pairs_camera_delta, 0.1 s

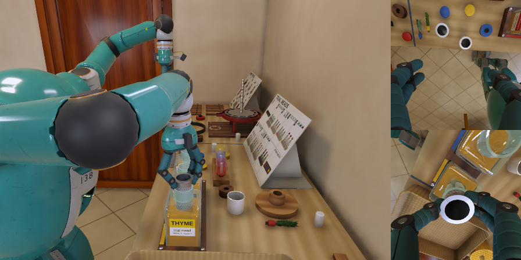R -33 124 681, 4 94 34, 82 -23 53, 30, tips 0 -24 145, 12 21 146, -12 25 146. L -117 -173 1106, 0 94 33, -3 33 -94, 101, tips 0 60 146, 12 -58 147, -12 -58 147. Base. Camera 544, 0 -94 -34

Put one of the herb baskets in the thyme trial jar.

R: position x=+0 y=+0 z=+0 rotation rx=+0.0 ry=+0.0 rz=+0.1 grip=-13 thumb thumb_x=+0 thumb_y=-1 thumb_z=+0 | L: position x=+12 y=+10 z=+12 rotation rx=+0.0 ry=-2.3 rz=-0.8 grip=-23 thumb thumb_x=+0 thumb_y=-13 thumb_z=+0 index index_x=+0 index_y=+11 index_z=+0 middle middle_x=+0 middle_y=+11 middle_z=+0 | base forward=+0 left=+0 turn_left=+0.0
